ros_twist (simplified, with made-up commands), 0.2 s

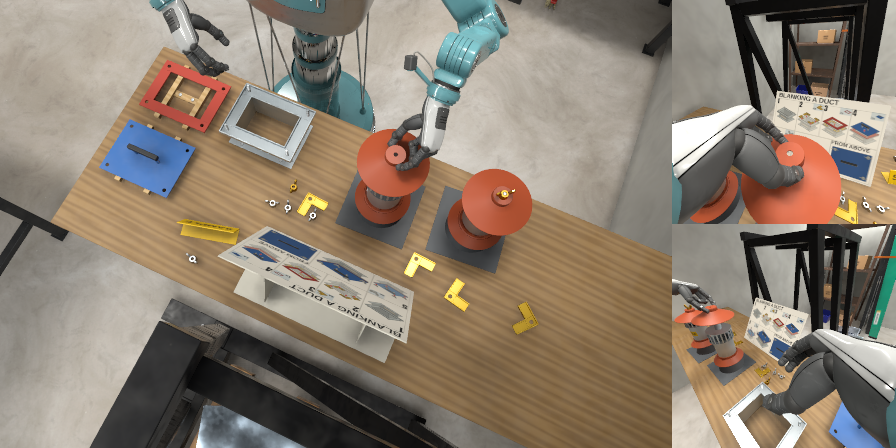R 388 -23 341, -25 59 -77, 92 38 -1, 48, tips 15 15 125, 21 79 126, 5 78 125. L 444 408 326, 40 -48 -78, -77 -63 0, 23, tips 16 -20 124, 16 -73 125, 6 -45 62. Base. Camera 877 456 1251, -26 -11 -96, -41 91 1

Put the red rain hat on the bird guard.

right_twist: {linear: {x: 0.000, y: 0.000, z: 0.000}, angular: {x: 0.00, y: 0.00, z: 0.00}}
right_gripper: {position: 0.048}
right_thumb: {thumb_x: 0.000, thumb_y: 0.000, thumb_z: 0.000}
right_index: {index_x: 0.000, index_y: 0.000, index_z: 0.000}
right_middle: {middle_x: 0.000, middle_y: 0.000, middle_z: 0.000}
left_twist: {linear: {x: -0.004, y: -0.001, z: -0.089}, angular: {x: 0.00, y: 0.00, z: 0.00}}
left_gripper: {position: 0.009}
left_thumb: {thumb_x: 0.000, thumb_y: 0.000, thumb_z: 0.000}
left_index: {index_x: 0.000, index_y: 0.000, index_z: 0.000}
left_middle: {middle_x: 0.000, middle_y: 0.000, middle_z: 0.000}
cmd_vel: {linear: {x: 0.000, y: 0.000}, angular: {z: 0.00}}
